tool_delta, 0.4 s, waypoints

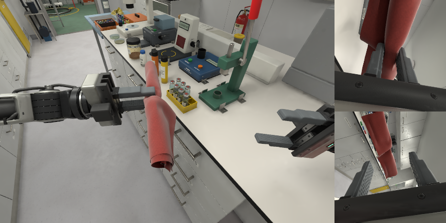R 204 227 183, -99 -17 1, 17 -99 0, 61. L -37 212 255, 99 -3 10, -3 -100 0, 21. Base. Head 0 45. Camera 422, 0 71 71, 100 0 0

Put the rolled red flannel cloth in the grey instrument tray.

R489499507500499500500 L512500501500500500490 E500500
